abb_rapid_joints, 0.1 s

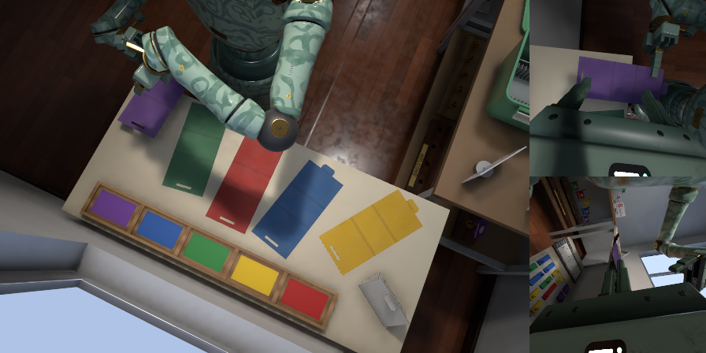R joints -4 12 2 109 140 -116 37, 305 -97 21, -11 99 -1, -6 0 100, 1. L joints 89 25 -76 122 105 -94 35, 408 -25 155, 8 -43 -90, -100 -4 -6, 90. Torso joints 227. Base. Camera 645 481 1062, -19 -12 -97, -55 83 0
T_ROB_R: MoveAbsJ [-4.1,11.8,2.2,108.7,140.2,-116.0,36.8], vmax, fine, tool0;
T_ROB_R: g_MoveTo 0.7;
T_ROB_L: MoveAbsJ [88.8,24.6,-75.8,122.4,104.7,-94.2,35.1], vmax, fine, tool0;
T_ROB_L: g_MoveTo 89.7;
Set_torso [226.5];
Set_base [0.0,0.0,0.0];

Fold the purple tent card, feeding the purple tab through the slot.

T_ROB_R: MoveAbsJ [-5.3,10.9,4.8,117.9,140.6,-116.5,36.1], vmax, fine, tool0;
T_ROB_R: g_MoveTo 0.4;
T_ROB_L: MoveAbsJ [100.4,23.7,-74.0,122.9,116.6,-98.6,39.9], vmax, fine, tool0;
